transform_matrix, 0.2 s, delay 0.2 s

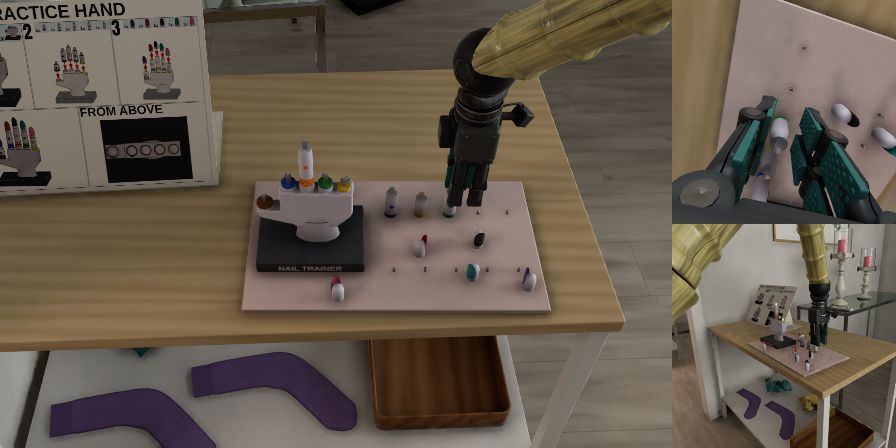R 795 -274 71, 1 0 -100, -90 43 -1, 27. Camera 156 228 869, 61 -27 -74, -42 -91 -1
matrix: -0.429 -0.903 0.012 0.795 -0.903 0.429 -0.002 -0.274 -0.004 -0.011 -1.000 0.071; gripper: 0.027

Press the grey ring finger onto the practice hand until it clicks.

matrix: -0.429 -0.903 0.013 0.795 -0.903 0.429 -0.001 -0.275 -0.004 -0.012 -1.000 0.066
